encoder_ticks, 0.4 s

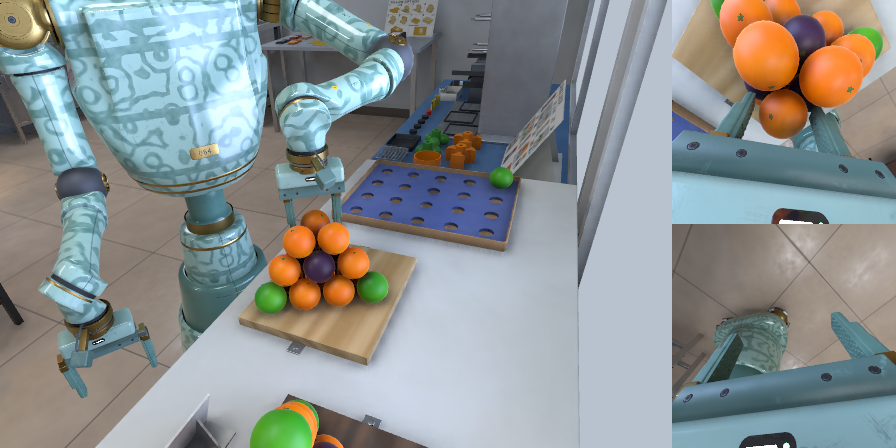R joints 5 -1 8 85 32 -105 25, 360 -283 767, 0 0 -100, 0 -100 0, 110. L joints 66 29 -82 99 100 -107 82, 422 111 974, 0 1 -100, -36 -93 0, 68. Torso joints 450. Base. Camera 1024 -159 1385, -75 39 -53, 49 87 -6
2101,2040,2142,3019,2416,849,2333,110,2796,2380,1113,3178,3189,825,2980,68,450,0,0,2048

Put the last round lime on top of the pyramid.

2100,2040,2142,3020,2416,849,2333,110,2837,2404,1105,3233,3234,800,3060,68,450,0,0,2048
